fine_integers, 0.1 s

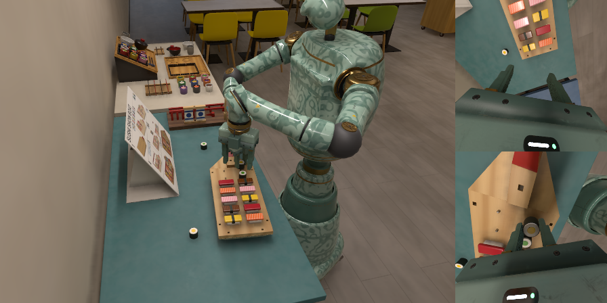R 373 8 853, -1 -1 -100, -93 -38 1, 31. L 480 302 1091, 0 0 -100, -79 61 0, 69. Base. Camera 734 1101 1713, -22 -79 -57, -97 26 1
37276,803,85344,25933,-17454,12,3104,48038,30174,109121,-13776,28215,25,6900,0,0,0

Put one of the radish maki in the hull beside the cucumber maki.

37320,763,85100,25931,-17452,10,2516,48038,30162,109124,-13777,28213,30,6900,5,-14,-1
